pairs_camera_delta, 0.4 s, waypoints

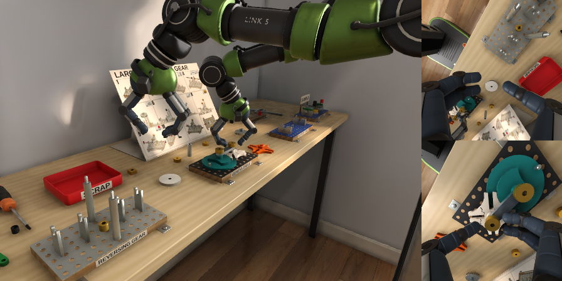R 66 15 878, -4 93 35, -99 1 -14, 34, tips 0 -26 130, 12 25 130, -12 25 130. L -113 -12 585, -3 94 35, -99 -7 12, 33, tips 0 26 130, 12 -24 131, -12 -24 131. Base. Camera 1177, 2 -94 -35

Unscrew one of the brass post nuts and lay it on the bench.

R: position x=+0 y=+0 z=+0 rotation rx=-2.2 ry=+60.8 rz=+22.1 thumb thumb_x=+0 thumb_y=+0 thumb_z=+0 index index_x=+0 index_y=+0 index_z=+0 middle middle_x=+0 middle_y=+0 middle_z=+0 | L: position x=+0 y=+0 z=+0 grip=+1 thumb thumb_x=+0 thumb_y=+0 thumb_z=+0 index index_x=+0 index_y=+0 index_z=+0 middle middle_x=+0 middle_y=+0 middle_z=+0 | base forward=+0 left=+0 turn_left=+0.0
